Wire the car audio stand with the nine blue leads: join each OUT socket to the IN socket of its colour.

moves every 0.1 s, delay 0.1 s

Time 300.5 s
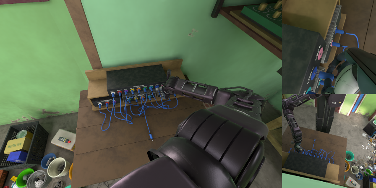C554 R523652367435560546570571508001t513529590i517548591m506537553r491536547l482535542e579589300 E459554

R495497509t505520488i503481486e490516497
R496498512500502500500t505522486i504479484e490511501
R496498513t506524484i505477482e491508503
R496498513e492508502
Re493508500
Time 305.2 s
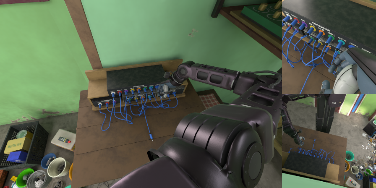C554 R523635342475577442463548580010t514523590i514555592m505536563r491534556l482533550e586569303 E459554

R490502488506465503500
R490505487506466504500
R490508486507465505500
R490512484506466507500
R489517482506467508500
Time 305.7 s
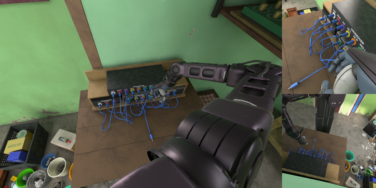C554 R519637336503583444423538552010t514523590i514555592m505536563r491534556l482533550e583567309 E459554

R488525480506468510500
R487533479505470511500e488537493
R487542477504472512500e485540490
R487547477503475513500
R489549478503479513500
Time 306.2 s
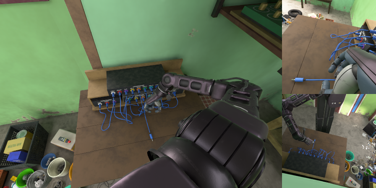C554 R513654326515590459401517501010t514523590i514555592m505536563r491534556l482533550e575589305 E459554

R490548480502482512500
R492543484501485509500
R494536490501490506500
R497524495501495503500
R498511498
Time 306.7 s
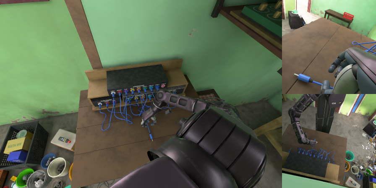C554 R509676318510593464403500475010t514523590i514555592m505536563r491534556l482533550e565604300 E459554

R499502499500499500500
hold
hold
R502501490500499500500
R505502480501497500500
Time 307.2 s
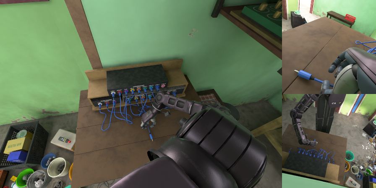C554 R509677318510593464403500474010t514523590i514555592m505536563r491534556l482533550e564604300 E459554

R507505475501496500500
R506508478500496500500
R503513486
R501515494500499499500
R499514499
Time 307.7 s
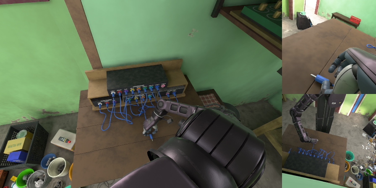C554 R512682309511593465405500469010t514523590i514555592m505536563r491534556l482533550e566605296 E459554

R499511499
R499506499
hold
hold
hold
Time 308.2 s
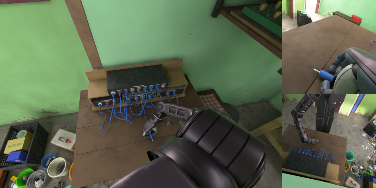C554 R512686308512593465405501469010t514523590i514555592m505536563r491534556l482533550e564607295 E459554

hold
Rt500505500i500495500
hold
R500500500i501495500
Ri501495500
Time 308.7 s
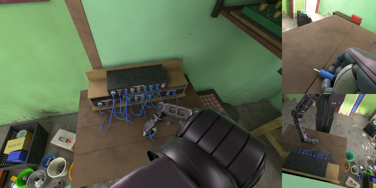C554 R512686308512593465405501469004t514527591i515551592m505536563r491534556l482533550e564607295 E459554

R499500500t500498500i500499500
Rt501501498i501495497m500500499r500500499
Rt501507495i501491494m500500497r500500497l501500498
Rt501512494i502488493
Rt501513494i502488493m500500497
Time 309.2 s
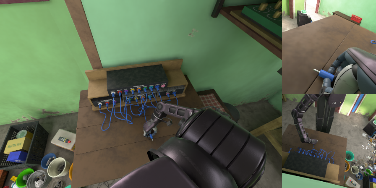C554 R512686309512593465405501469002t515528589i516548590m505536561r491534554l482533549e564607295 E459554

Rm500500497r500500498l500500498
Rr500500498
Rm500500497r500500498l500500498
Ri500488494r500500498l501501498
hold
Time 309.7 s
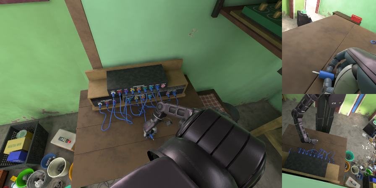C554 R512686309512593465405501469001t514529589i517547591m505536556r492534551l482534545e564607295 E459554

Rt503512494i501488493m500500498r500500498l500501498
hold
R500496500
R500489500500502500500t502513494i503487492m500501498r500501499l500501499
R501480503500507499500
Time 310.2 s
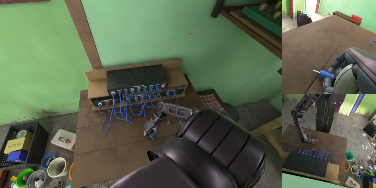C554 R512684309512593465405501469001t514528589i515547592m505537554r492534549l482535543e566606295 E459554

R503474506500515497500
R505472509501522496500
R507472512501528495500r500501499
R508475513500530495500
R507477514499531495500
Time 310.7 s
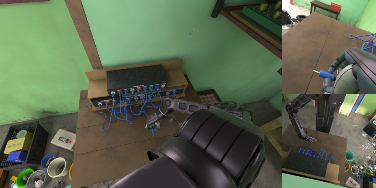C554 R515672313505593463400507503001t514529589i515547592m505537553r492535548l482535543e576597294 E459554

R507479514498532495500e521471500
R508481515498533495500
R508483514497532495500
R507484514497533495500
R507485514496533495500e511488491
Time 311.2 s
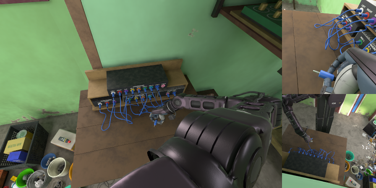C554 R519661321490591460422517560001t514529589i515547592m505537553r492535547l482535543e587581294 E459554

R507486513495532496500e509500481
R508487513495533497500
R508488513495533497500
R508490514495533497500
R508490514494533498500
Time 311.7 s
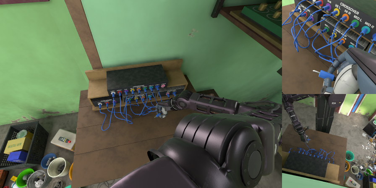C554 R523655329473589463467527590001t514529589i515547592m505537553r492535547l482535543e590585283 E459554

R508492514494533499500
R508493513494533500500
R508494513494533500500
R507495513495532500500
R507496513495532501500
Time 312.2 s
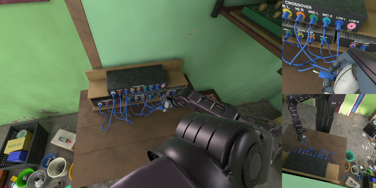C554 R527651336455586475521537590001t514529589i515547592m505537553r492535547l482535543e586595274 E459554

R507497513495532502500e489517495
R507498513495533503500e494507503
R507500513495533503500e501496511
R507500514495532504500e504489517
R507500515496532504500e504488519
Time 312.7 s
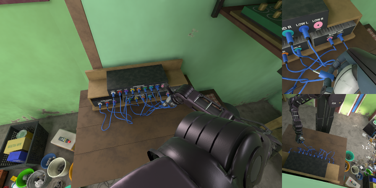C554 R531650343442581498563547562001t514529589i515547592m505537553r492535547l482535543e584597277 E459554

R506500517497532505500e502488521
R505501520498532505500e500489524
R503502524498531505500e497490527
R502502528498527504500e490498525
R500502529499521503500e486506520
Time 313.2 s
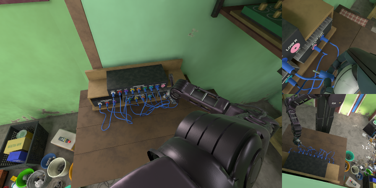C554 R534651356442577526581555519001t514529589i515547592m505537553r492535547l482535543e583592289 E459554

R498503526500513502500e485508516
R497502519500507501500
R498501509
R499500502
hold
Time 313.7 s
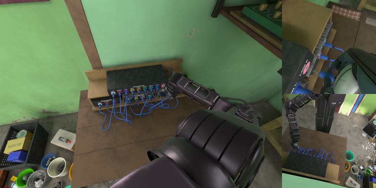C554 R534652364444576533582557509001t514529589i515547592m505537553r492535547l482535543e579595293 E459554

hold
R498503504
R497505509
R497504509
R497502506
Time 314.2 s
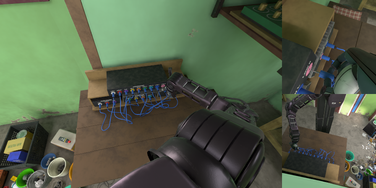C554 R533653367444576533582557509001t514529589i515547592m505537553r492535547l482535543e577596295 E459554

R498499502
R499497501
R499496500
R499497501
R499499502
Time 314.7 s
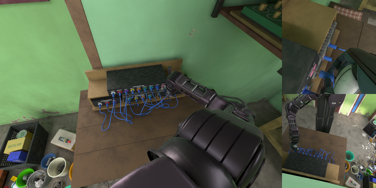C554 R533653368444576533582557509001t514529589i515547592m505537553r492535547l482535543e576596296 E459554

R499500503
hold
hold
hold
R498499501504504501500t504519489i504482487r500501500
R498499502508507501500t505523486i505479483
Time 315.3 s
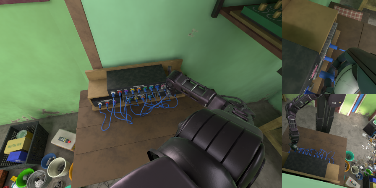C554 R533653369444576534582557509001t513529589i515547592m505537553r492535547l482535543e576596296 E459554

R497499502510509501500t505523485i505478482
R497498503510509501500
R497498507507506501500
R496498512
R496498513t506523484i506477482
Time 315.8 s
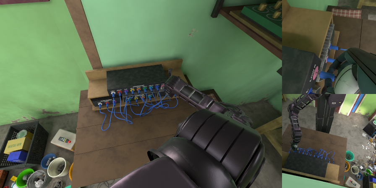C554 R532652371448569550582557506000t512530590i516547591m505537553r492536547l482535543e574601293 E459554

R496497513
R496498513
hold
R498499503
R499499498e506496497
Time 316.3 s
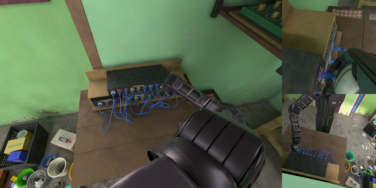C554 R532652374448569550582557506000t511530589i515547592m505537553r492536547l482535543e572601296 E459554

R499499498
R499499499
R499499499
hold
hold
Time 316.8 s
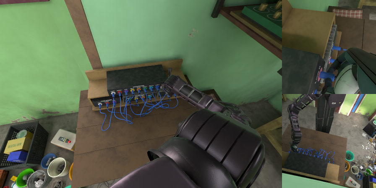C554 R532652371448569551582557506000t513530590i515547592m505537553r492536547l482535543e574600293 E459554

Rt505521487i505480485m500500501
Rt503507499i501495497m500499504r500498502l501499503
Rt501486504i498516503m500500505r500498506l501498505
Rt500479504i497524502m500499507r500498507l501498506
R499501500t500478502i498526501m500500506r500499506l500499502
Rt499486500i499513500r499500505l500500501
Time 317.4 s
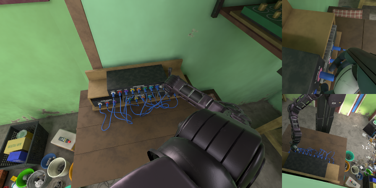C554 R533652371448569551582557507029t513512594i513569594m505536560r492533554l482533548e574600293 E459554

Rt500495499i500503500l500500501
Rm500500503
hold
Rm499501503l500500501
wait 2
R501497495500499500500m500501503r501501500
R506489488500498500500
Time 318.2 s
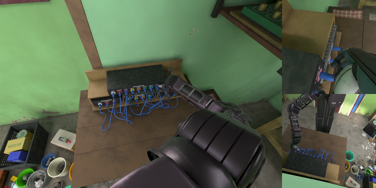C554 R533652371448569551582557507035t513507593i513572594m505536562r491534557l482533550e575600293 E459554

R510482477500494500500r500500499
R511478466500488500500m500500499
R503480461499480500500
R489484463498474500500m500500498e524474486
R476487468498470499500e517475498
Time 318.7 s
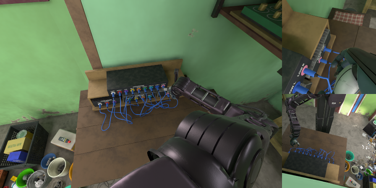C554 R535643357438569538578558523035t513507593i513572594m505537563r491534556l482533550e587589283 E459554

R469490473498469499500e510477508
R466491476498468499500e506478514
R465491476497468499500e502478521
R465490476497468498500e499478525
R465490476498468498500e495478529
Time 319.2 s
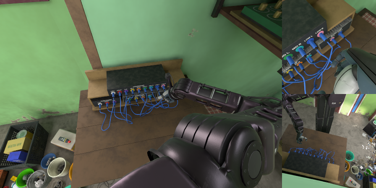C554 R520638342430571498557558559035t513507593i513572594m505537562r491534556l482533550e590578291 E459554

R465490477499470498500e492477532
R467491479498472498500
R472493482498476498500
R478494485499480499500
R485496490500487500500
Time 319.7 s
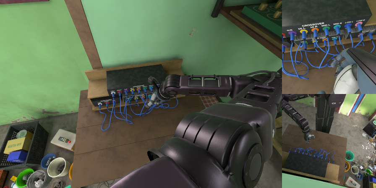C554 R505634330442573464525558578035t513507593i513572594m505537562r491534556l482533550e585567307 E459554

R492498495500494500500
hold
hold
hold
hold
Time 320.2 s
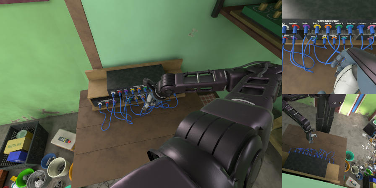C554 R502633328445573459518558579035t513507593i513572594m505537562r491534556l482533550e584566309 E459554

hold
hold
hold
hold
hold
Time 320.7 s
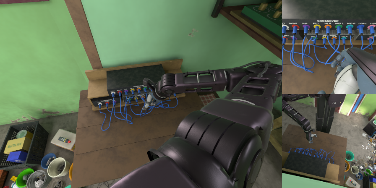C554 R502633328445573459518558579035t513507593i513572594m505537562r491534556l482533550e584566309 E459554

hold
hold
hold
hold
hold
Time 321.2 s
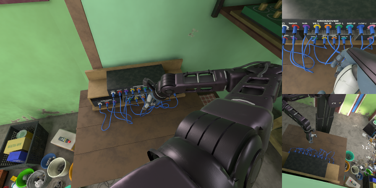C554 R502633328445573459518558579035t513507593i513572594m505537562r491534556l482533550e584566309 E459554

done
